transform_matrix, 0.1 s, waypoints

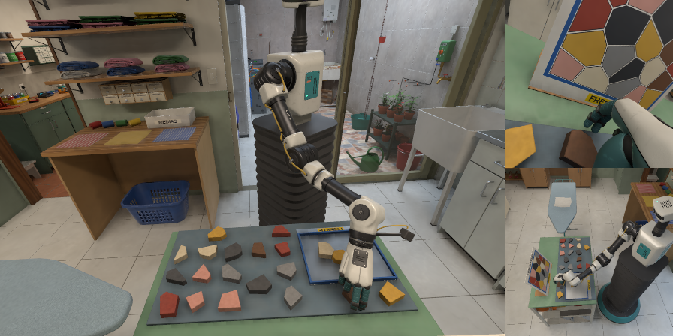R 584 -366 44, 0 1 -100, 49 -87 -1, 58, tips 15 10 125, 24 84 126, 6 84 126, -10 40 66, -22 39 60. Base. Camera 739 -799 674, -71 50 -49, 60 80 -6
matrix: 0.873 0.488 -0.001 0.584 0.488 -0.873 0.007 -0.366 0.002 -0.007 -1.000 0.044; gripper: 0.058; thumb: 0.015 0.010 0.125; index: 0.024 0.084 0.126; middle: 0.006 0.084 0.126; ring: -0.010 0.040 0.066; little: -0.022 0.039 0.060
base: 0.000 0.000 0.000

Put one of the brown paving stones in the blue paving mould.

matrix: 0.873 0.488 -0.001 0.583 0.488 -0.873 0.006 -0.366 0.002 -0.006 -1.000 0.035; gripper: 0.040; thumb: 0.015 0.022 0.125; index: 0.024 0.073 0.126; middle: 0.006 0.072 0.126; little: -0.021 0.039 0.060
base: 0.000 0.000 0.001
